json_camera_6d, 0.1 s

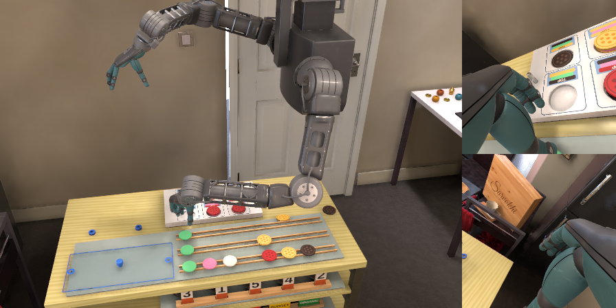R -351 -238 1504, 1 84 54, -99 9 -13, 96, tips 15 -12 123, 21 106 124, 4 106 125, -13 107 122. L -166 226 1564, 1 84 54, 57 44 -69, 52, tips 15 -14 124, 23 -80 125, 6 -80 125, -10 -40 66. Base. Camera 1095, -1 -84 -54
{"right": {"position": [-0.351, -0.238, 1.504], "rotation": [0.161, 0.530, -0.833, -0.987, 0.093, -0.132], "gripper": 0.096, "thumb": [0.015, -0.012, 0.123], "index": [0.021, 0.106, 0.124], "middle": [0.004, 0.106, 0.125], "ring": [-0.013, 0.107, 0.122]}, "left": {"position": [-0.166, 0.226, 1.564], "rotation": [0.819, -0.314, 0.480, 0.574, 0.436, -0.693], "gripper": 0.052, "thumb": [0.015, -0.014, 0.124], "index": [0.023, -0.080, 0.125], "middle": [0.006, -0.080, 0.125], "ring": [-0.010, -0.040, 0.066]}, "base": [0.000, 0.000, 0.000]}

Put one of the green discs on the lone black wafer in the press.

{"right": {"position": [-0.351, -0.238, 1.504], "rotation": [0.161, 0.531, -0.832, -0.987, 0.093, -0.132], "gripper": 0.096, "thumb": [0.015, -0.012, 0.123], "index": [0.021, 0.106, 0.124], "middle": [0.004, 0.106, 0.125], "ring": [-0.013, 0.107, 0.122]}, "left": {"position": [-0.165, 0.252, 1.538], "rotation": [0.829, -0.306, 0.468, 0.559, 0.441, -0.702], "gripper": 0.050, "thumb": [0.015, -0.015, 0.124], "index": [0.023, -0.079, 0.125], "middle": [0.006, -0.080, 0.125], "ring": [-0.010, -0.040, 0.066]}, "base": [0.000, 0.000, 0.000]}
